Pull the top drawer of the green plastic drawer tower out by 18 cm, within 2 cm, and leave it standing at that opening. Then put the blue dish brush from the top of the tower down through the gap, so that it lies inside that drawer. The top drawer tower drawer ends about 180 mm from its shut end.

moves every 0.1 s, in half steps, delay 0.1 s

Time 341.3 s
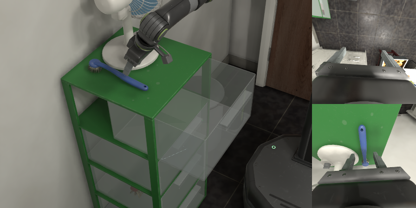C543 R466731543461588526446500416056e531682588 L605710394500600500584500446110e650669451

hold
hold
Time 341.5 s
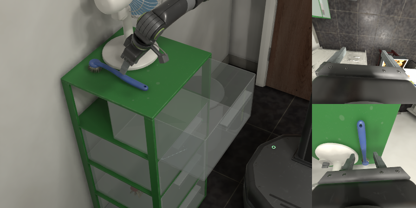C543 R464730544461588526446500416056e530682589 L605710394500600500584500446110e650669451

hold
hold
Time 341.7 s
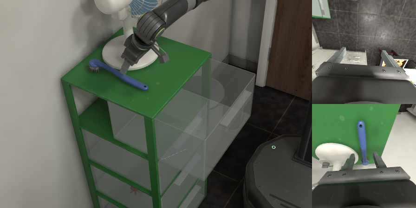C543 R465730544460588526446500416056e530682589 L605710394500600500584500446110e650669451

R503498500
R504498499
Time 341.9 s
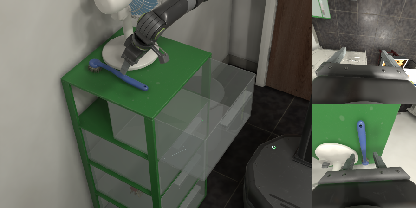C543 R464730544460588526446500416056e530682589 L605710394500600500584500446110e650669451

hold
hold
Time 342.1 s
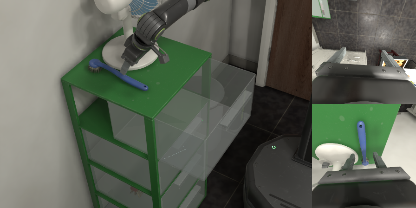C543 R465731543460588526446500416056e530682589 L605710394500600500584500446110e650669451

hold
R494516508500502500491
R482536516
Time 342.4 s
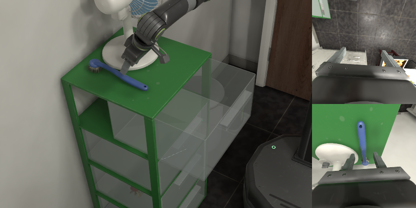C543 R465730543460588526446500416056e530682589 L605710394500600500584500446110e650669451

R478546517
R478548517
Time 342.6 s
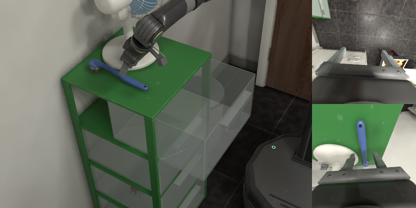C543 R462735545461588526445500417056e530682588 L605710394500600500584500446110e650669451

R482542516
R487532512499498501460
